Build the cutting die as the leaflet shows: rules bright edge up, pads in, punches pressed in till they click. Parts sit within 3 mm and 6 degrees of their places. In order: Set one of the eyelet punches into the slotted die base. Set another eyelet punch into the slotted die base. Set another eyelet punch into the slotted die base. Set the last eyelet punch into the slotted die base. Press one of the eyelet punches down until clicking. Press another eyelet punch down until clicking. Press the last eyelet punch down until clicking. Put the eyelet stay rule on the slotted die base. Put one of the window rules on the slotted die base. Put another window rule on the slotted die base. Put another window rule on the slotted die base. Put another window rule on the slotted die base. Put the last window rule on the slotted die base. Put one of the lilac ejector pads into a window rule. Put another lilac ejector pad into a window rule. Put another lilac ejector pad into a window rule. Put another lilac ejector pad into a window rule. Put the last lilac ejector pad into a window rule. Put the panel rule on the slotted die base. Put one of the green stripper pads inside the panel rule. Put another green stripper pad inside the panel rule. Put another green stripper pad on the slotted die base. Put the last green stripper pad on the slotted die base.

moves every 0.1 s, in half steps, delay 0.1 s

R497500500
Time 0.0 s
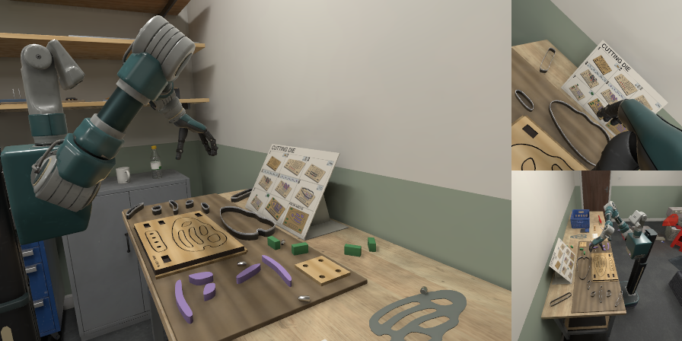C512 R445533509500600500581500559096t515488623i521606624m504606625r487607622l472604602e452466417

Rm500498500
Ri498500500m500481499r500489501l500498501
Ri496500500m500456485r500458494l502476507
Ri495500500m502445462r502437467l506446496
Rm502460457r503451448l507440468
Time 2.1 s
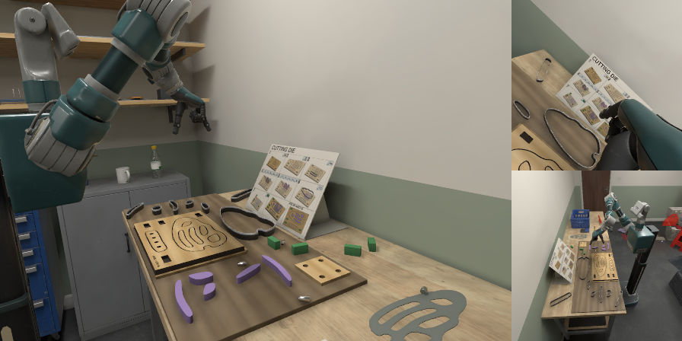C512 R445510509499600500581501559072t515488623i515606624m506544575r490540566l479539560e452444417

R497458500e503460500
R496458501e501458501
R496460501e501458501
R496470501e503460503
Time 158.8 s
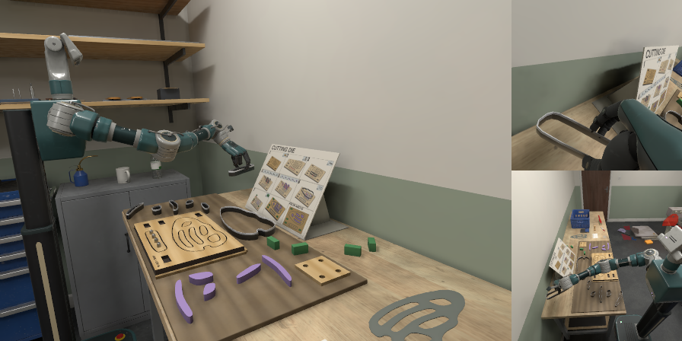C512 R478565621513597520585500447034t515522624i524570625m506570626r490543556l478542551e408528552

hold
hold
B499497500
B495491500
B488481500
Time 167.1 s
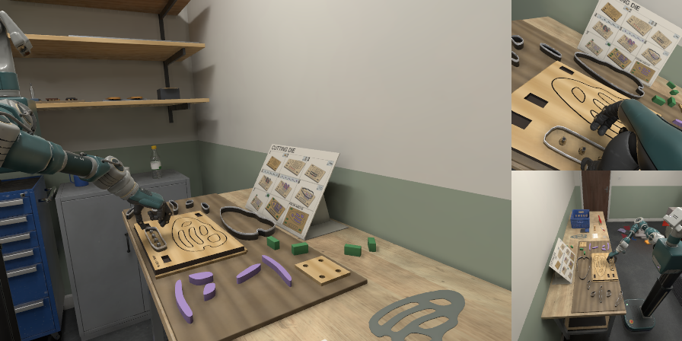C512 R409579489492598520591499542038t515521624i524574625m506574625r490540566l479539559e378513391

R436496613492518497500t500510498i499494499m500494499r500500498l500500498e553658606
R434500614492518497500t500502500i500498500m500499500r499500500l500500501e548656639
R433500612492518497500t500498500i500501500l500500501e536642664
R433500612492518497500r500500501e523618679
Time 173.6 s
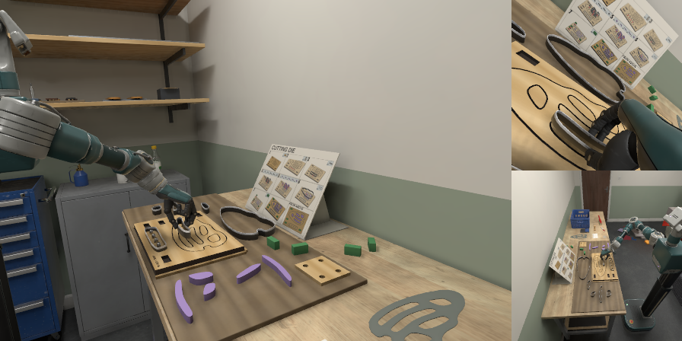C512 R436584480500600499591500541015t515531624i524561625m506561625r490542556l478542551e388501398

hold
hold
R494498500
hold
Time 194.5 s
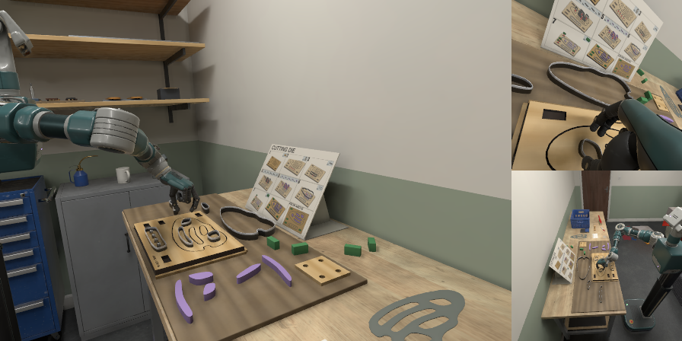C512 R427579524500600501600500502037t515521624i524572626m507573625r490540565l478540558e413506444

R448494620500474500500l501500501e512502601
R445498620500474500500e505506605
R445498620499476499500e498512603
R445498620501476499500l500499501e490512606
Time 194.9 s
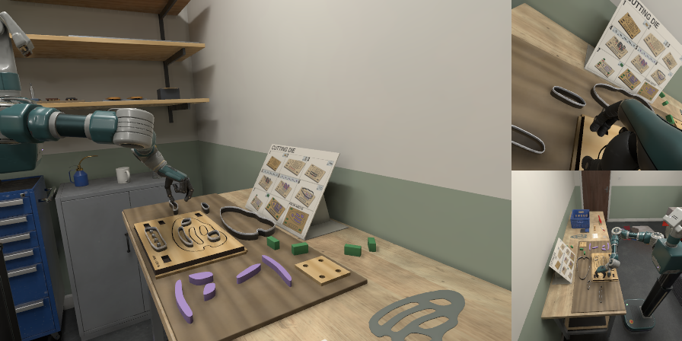C512 R416578549500600500598500520037t515521624i524572626m507573625r490541566l479540559e414507467

R447504619501474499500e484510600
R451520606500476500500e479516591
R459538588500482500500
R476548550501490499500
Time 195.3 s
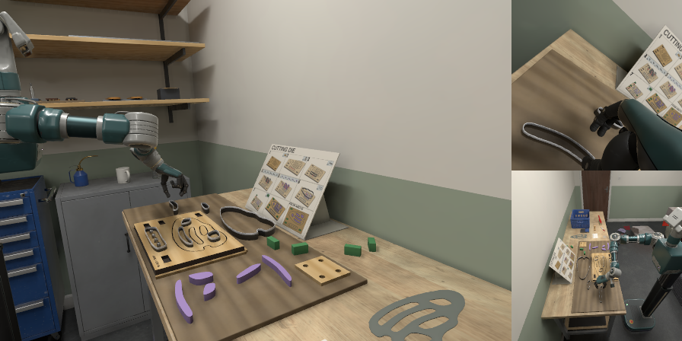C512 R406582572500600499593500536037t515521624i524572626m507573625r490541566l478539560e410511486

R490548518501496499500
R497532500
hold
hold
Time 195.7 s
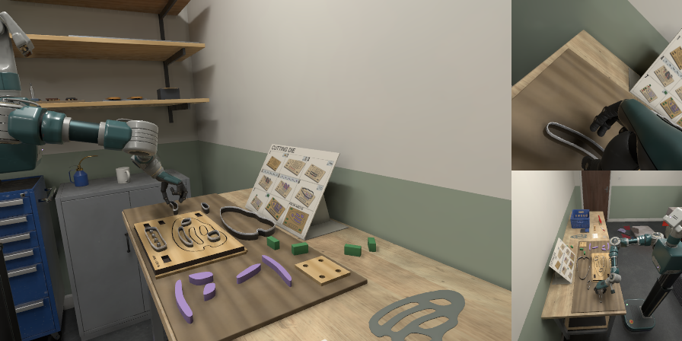C512 R405589574500600500593500538037t515521624i524572626m507573625r490541566l478539560e408515489

hold
R497508500
R499516499t500503500i500496500m500497500
R499516499t500505500i500494500m500495500
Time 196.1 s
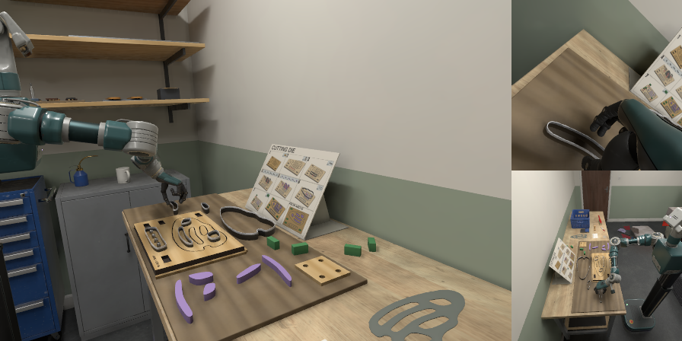C512 R405591574500600500593500538035t515522624i524571626m507572625r490541566l478539560e408516489

R497512500i500494500m500495500
R497508500t500504500i500494500m500495500
Rt500504500i500494500m500495500
Rt500504500i500494500m500495500
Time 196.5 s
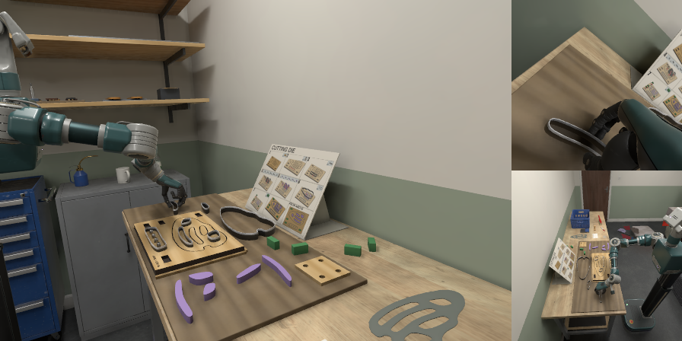C512 R405592574500600500593500538023t515527624i524564626m507565625r490541566l478539560e408518489

Rt500504500i500499500m500495500
Rt500499500m500494500
Rt500504499i499495499m500498499
Rt501514496i499490497m499494497r500500498l501500498
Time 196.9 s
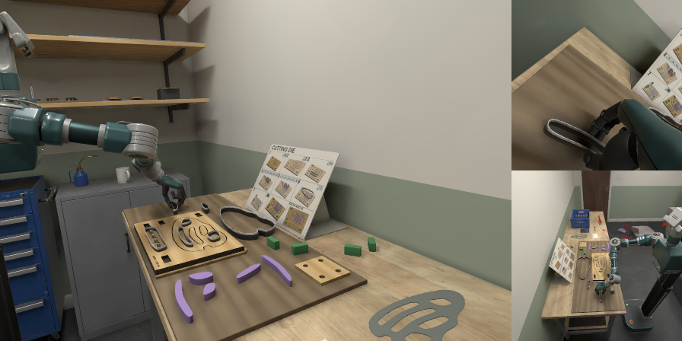C512 R405592574500600500593500538019t515528625i524562626m507562626r490541566l478539560e408518489

Rt502523493i498487496m499491495r500500497
Rt502523492m499490495l501500497
Rt502523492i498487496r500500497
R499492501r500500497l501500497
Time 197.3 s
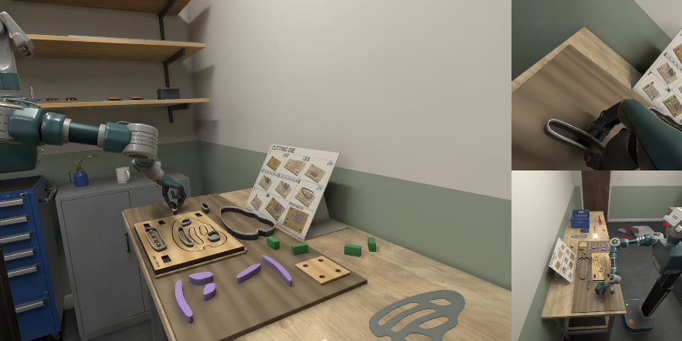C512 R405592574500600500593500538016t515530624i524561626m506561625r490540563l479539557e408518489

R497466500r500500497e506476500
R499438499500496500500r500500497l500500498e512458492
R508430479500478500500l500500498
R517442457500456500500r500501497l500501498
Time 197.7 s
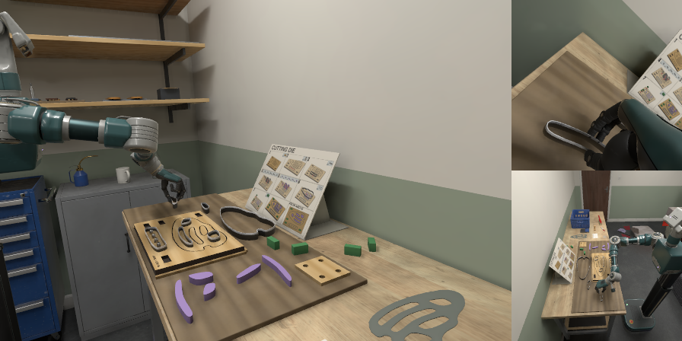C512 R406582572500600500590500544016t515530624i524561626m506561625r490540559l479539554e411510485

R522464441500442500500
R525486436499436501500e519466392
R525498436499434501500r499501499l500501499e510466397
R523500437500434500500e503464404
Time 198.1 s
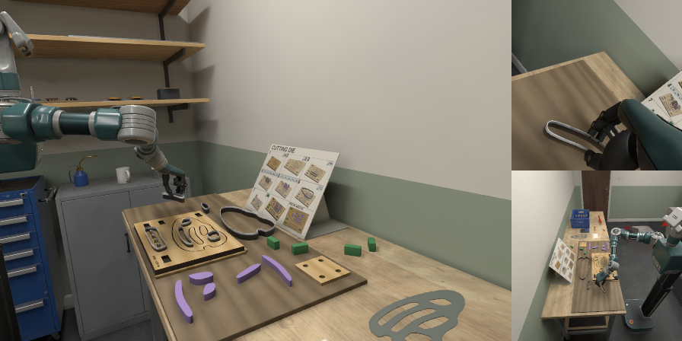C512 R412578559500600500562500579016t515530624i524561626m506561625r490541557l479540552e415503462

R520500437499434501500
R522500438499434501500r500501499l500501499
R520498448500444500500e494442464
R517498457500454500500
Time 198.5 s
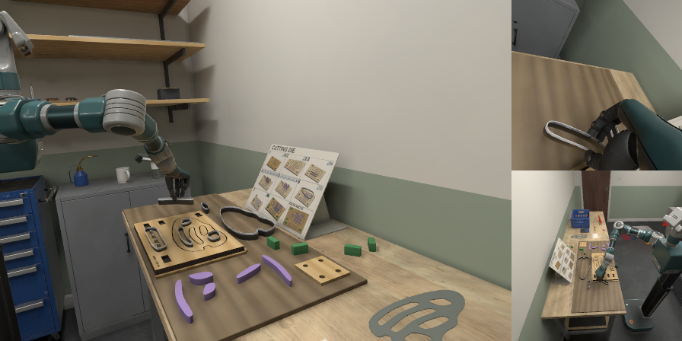C512 R416578546501600500520500598016t515530624i524561626m506561625r490542556l478542551e414493448

R517498462500460500500e494480473
R515500461499460501500e493528454
R513498458499456501500e492566445
R511498454499452501500e488576446
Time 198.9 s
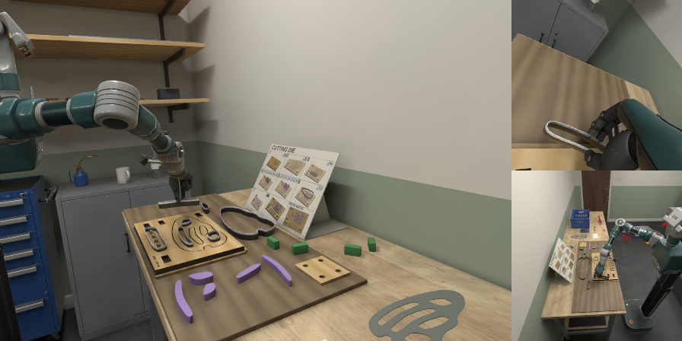C512 R421578538501600500490500600016t515530624i524561626m506561625r490542556l478542551e413496440

R516500447500446500500e489560461
R520500443500438500500
R522498438501434501500
R522498438501434501500
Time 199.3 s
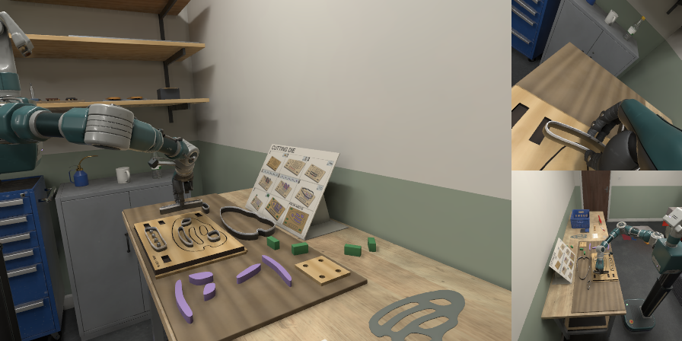C512 R425578525501600501450500587016t515530624i524561626m506561625r490542556l478542551e411505434

R523498437500434500500
R523498437497432500500e505502520
R523498437497432500500t503523492i497486495m500490496r500501500e508496526
R523498437497432500500e509496530
